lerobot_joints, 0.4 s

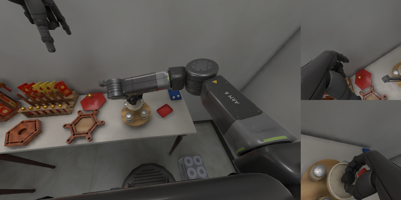R joints 87 0 -102 86 55 -98 121, 473 50 166, 0 0 -100, 84 -55 0, 22, tips 12 28 124, 25 65 125, 7 66 125, -10 43 56, -22 42 51. L joints 106 46 -57 104 80 -110 52, 440 223 524, 0 0 -100, -100 0 0, 72, tips 15 12 123, 15 -105 124, 6 -43 74, -10 -40 66, -21 -39 60. Torso joints 348. Base. Head -6 50. Camera 74 -6 655, 63 -7 -78, -10 -99 0
{"right_j1.pos": 87.0, "right_j2.pos": -0.5, "right_j3.pos": -101.8, "right_j4.pos": 85.9, "right_j5.pos": 55.4, "right_j6.pos": -97.5, "right_j7.pos": 121.5, "right_grip.pos": 23, "right_thumb_x.pos": 12.1, "right_thumb_y.pos": 28.3, "right_thumb_z.pos": 123.9, "right_index_x.pos": 25.3, "right_index_y.pos": 65.0, "right_index_z.pos": 125.2, "right_middle_x.pos": 7.1, "right_middle_y.pos": 65.7, "right_middle_z.pos": 125.4, "right_ring_x.pos": -10.1, "right_ring_y.pos": 42.7, "right_ring_z.pos": 56.0, "right_little_x.pos": -21.9, "right_little_y.pos": 41.9, "right_little_z.pos": 50.9, "left_j1.pos": 106.4, "left_j2.pos": 46.5, "left_j3.pos": -56.9, "left_j4.pos": 104.2, "left_j5.pos": 79.5, "left_j6.pos": -109.8, "left_j7.pos": 51.8, "left_grip.pos": 75, "left_thumb_x.pos": 15.1, "left_thumb_y.pos": 12.3, "left_thumb_z.pos": 123.0, "left_index_x.pos": 15.0, "left_index_y.pos": -105.4, "left_index_z.pos": 123.7, "left_middle_x.pos": 5.9, "left_middle_y.pos": -43.2, "left_middle_z.pos": 74.2, "left_ring_x.pos": -10.0, "left_ring_y.pos": -39.9, "left_ring_z.pos": 66.0, "left_little_x.pos": -21.2, "left_little_y.pos": -38.9, "left_little_z.pos": 60.1, "t1.pos": 348.3, "forward.pos": 0.0, "left.pos": 0.0, "turn_left.pos": 0.0, "pan.pos": -5.7, "tilt.pos": 50.2}

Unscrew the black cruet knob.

{"right_j1.pos": 87.9, "right_j2.pos": 3.2, "right_j3.pos": -102.8, "right_j4.pos": 91.3, "right_j5.pos": 52.4, "right_j6.pos": -91.1, "right_j7.pos": 113.6, "right_grip.pos": 10, "right_thumb_x.pos": 11.5, "right_thumb_y.pos": 28.2, "right_thumb_z.pos": 123.9, "right_index_x.pos": 25.3, "right_index_y.pos": 64.6, "right_index_z.pos": 125.8, "right_middle_x.pos": 7.1, "right_middle_y.pos": 64.7, "right_middle_z.pos": 125.4, "right_ring_x.pos": -10.6, "right_ring_y.pos": 42.2, "right_ring_z.pos": 56.4, "right_little_x.pos": -21.5, "right_little_y.pos": 41.9, "right_little_z.pos": 50.8, "left_j1.pos": 106.4, "left_j2.pos": 46.4, "left_j3.pos": -56.9, "left_j4.pos": 104.2, "left_j5.pos": 79.5, "left_j6.pos": -109.8, "left_j7.pos": 51.8, "left_grip.pos": 75, "left_thumb_x.pos": 15.0, "left_thumb_y.pos": 12.0, "left_thumb_z.pos": 123.1, "left_index_x.pos": 14.9, "left_index_y.pos": -105.7, "left_index_z.pos": 124.2, "left_middle_x.pos": 6.1, "left_middle_y.pos": -43.1, "left_middle_z.pos": 74.1, "left_ring_x.pos": -10.1, "left_ring_y.pos": -40.1, "left_ring_z.pos": 65.9, "left_little_x.pos": -20.6, "left_little_y.pos": -38.5, "left_little_z.pos": 60.4, "t1.pos": 348.3, "forward.pos": 0.0, "left.pos": -0.1, "turn_left.pos": 0.0, "pan.pos": -5.7, "tilt.pos": 50.1}
